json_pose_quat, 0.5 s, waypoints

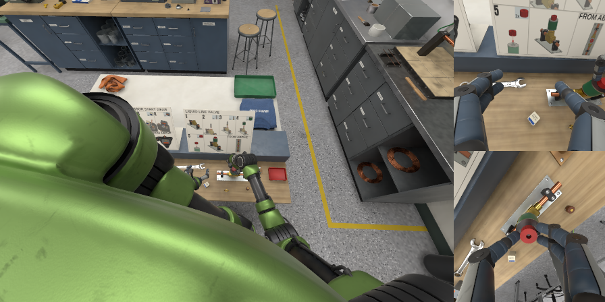R 394 146 932, -1 -2 -100, -26 -96 2, 25, tips 0 -23 145, 12 19 147, -12 19 146. L 273 318 982, 76 30 -58, 37 -93 0, 85, tips 0 52 146, 12 -50 147, -12 -50 147. Base. Head 29 63. Camera 87 30 1818, 40 22 -89, 48 -88 0
{"right": {"position": [0.394, 0.146, 0.932], "rotation": [0.009, 0.991, -0.133, -0.006], "gripper": 0.025, "thumb": [0.000, -0.023, 0.145], "index": [0.012, 0.019, 0.147], "middle": [-0.012, 0.019, 0.146]}, "left": {"position": [0.273, 0.318, 0.982], "rotation": [0.083, -0.872, -0.166, -0.452], "gripper": 0.085, "thumb": [0.000, 0.052, 0.146], "index": [0.012, -0.050, 0.147], "middle": [-0.012, -0.050, 0.147]}, "base": [0.000, 0.000, 0.000], "head": [0.497, 1.101]}

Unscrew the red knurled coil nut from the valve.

{"right": {"position": [0.395, 0.149, 0.933], "rotation": [-0.001, 0.973, -0.230, -0.004], "gripper": 0.002, "thumb": [0.000, 0.004, 0.133], "index": [0.012, -0.004, 0.138], "middle": [-0.012, -0.003, 0.137]}, "left": {"index": [0.012, -0.051, 0.147], "middle": [-0.012, -0.051, 0.147]}}
